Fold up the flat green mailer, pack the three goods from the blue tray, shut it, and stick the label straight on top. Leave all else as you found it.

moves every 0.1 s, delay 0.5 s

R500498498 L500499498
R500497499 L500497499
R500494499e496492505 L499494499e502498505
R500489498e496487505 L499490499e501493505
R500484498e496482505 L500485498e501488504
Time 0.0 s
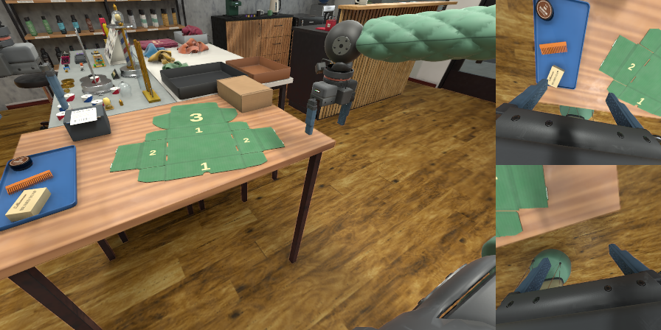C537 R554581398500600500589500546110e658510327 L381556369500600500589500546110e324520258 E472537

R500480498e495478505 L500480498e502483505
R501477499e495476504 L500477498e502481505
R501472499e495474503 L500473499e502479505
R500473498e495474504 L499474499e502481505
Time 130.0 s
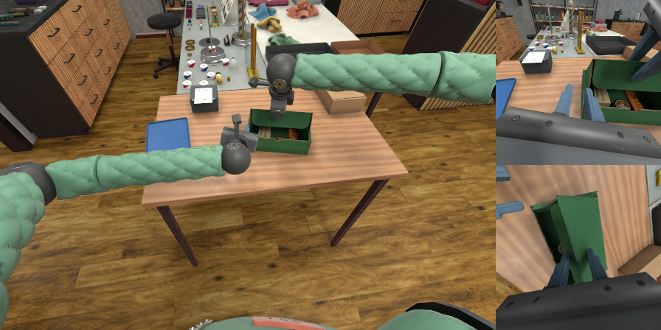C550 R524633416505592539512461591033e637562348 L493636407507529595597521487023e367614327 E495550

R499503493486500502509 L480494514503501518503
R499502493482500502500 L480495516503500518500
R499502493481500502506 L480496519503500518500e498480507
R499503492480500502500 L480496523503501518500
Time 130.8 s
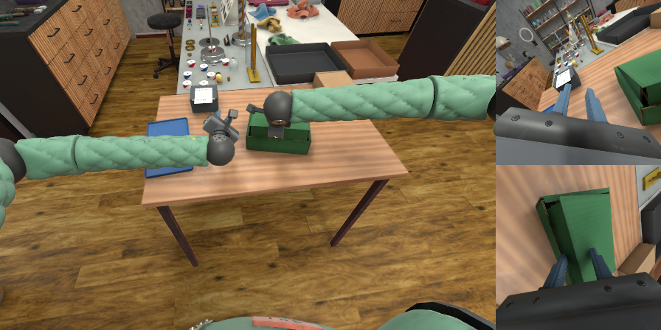C550 R524644410507585551511448585043e638568347 L476631416495521598572569489028e359597330 E495550

R499508495483500502500 L481497527503501518500e506484509
R499508497488500501500 L482497526503501518500e507486509
R499508498493500501500 L481497527503501519500e505488507
R500507499 L482497526503501518500e507489508
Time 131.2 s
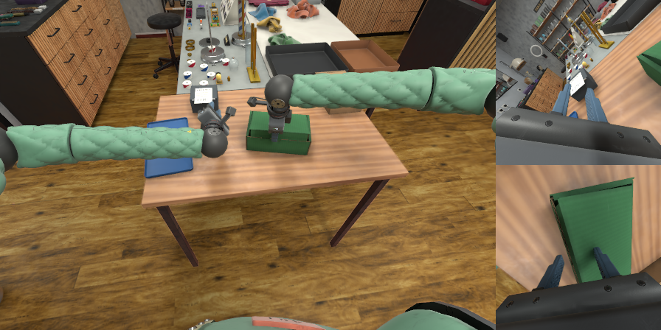C550 R523646407504597526512474596057e637566348 L468631427491514599551586492028e358588332 E495550

R500498499 L484498523503500516500e508491508
R500488499 L488498517502500512500e508494507
R502476508500502499492 L492498511501500508500
R505467521500506500500 L496498504
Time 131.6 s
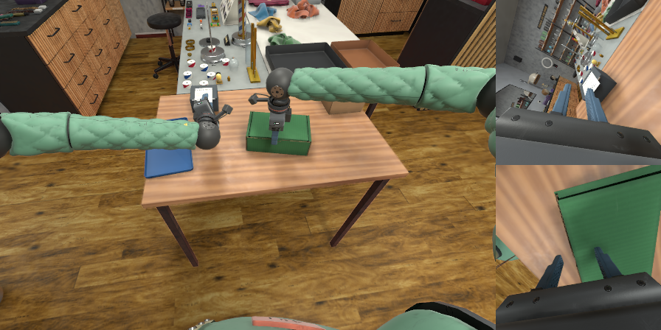C550 R523649405500600502512498599060e634568349 L460630439490507599526596496028e358581335 E495550

R508464532500509500483
R510467537500510500500
R510468540500511500492e486489510
R510471540500511500500e484488511
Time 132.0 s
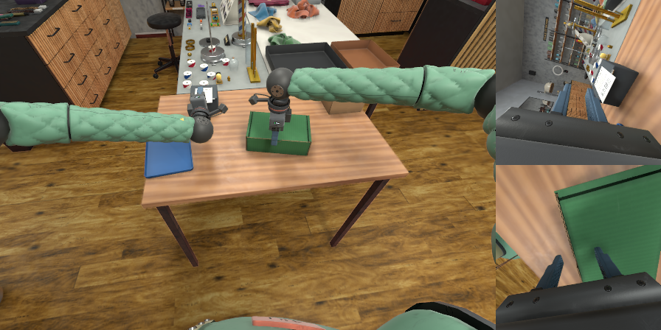C550 R523649405500600500512500599060e634568349 L453630449490501599503600500028e359576337 E495550

R509472537501509500495
R507478526500507499500
R504485516500505499500
R501492507501502500500
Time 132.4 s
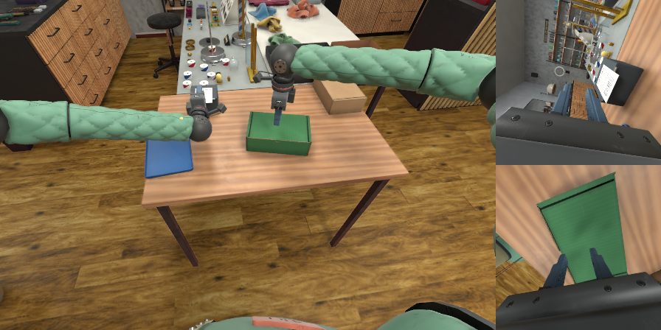C550 R526636418500600500523500597043e633563350 L452630450490500599500600500028e360575337 E495550

hold
hold
hold
hold
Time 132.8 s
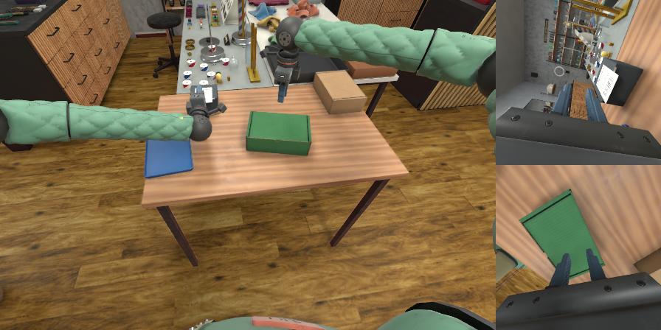C550 R531624433500600499537501593030e628557353 L453630450490500599500600500028e360575336 E495550

L500509500
L499521502e512515505
L499535503e516522506
L499541507e519526506
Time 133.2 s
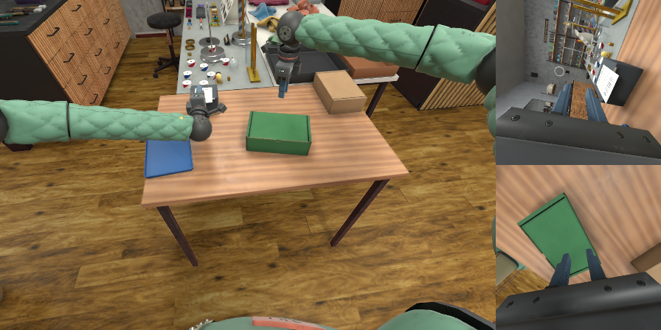C550 R531623434500600500538500593030e629557353 L452630450490500599500600500028e359575337 E495550

L498537516e522524508
L497523525e523517510
L497509523e519510509
L498502514500501500500
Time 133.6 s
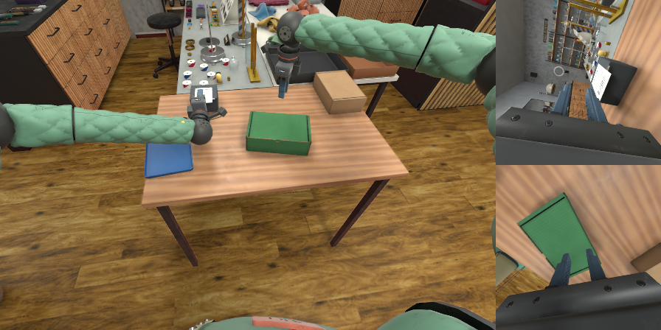C550 R531624434500600500538500593030e629557353 L452636451490500599500600500028e361578337 E495550

L499498505
hold
hold
L499498500500500500472
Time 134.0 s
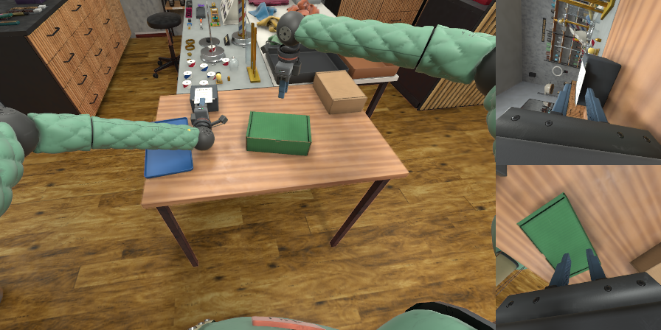C550 R531624434500600500538500593030e629557353 L452649459490500599500600500028e367585339 E495550

hold
hold
hold
hold
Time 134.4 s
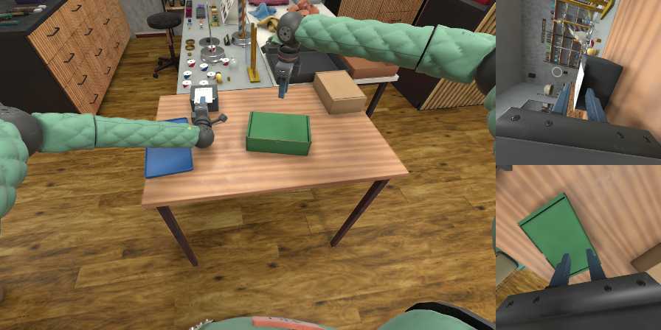C550 R531624434500600500538500593030e629557353 L451650462490500600500600500028e369586340 E495550

hold
L500499499
hold
hold
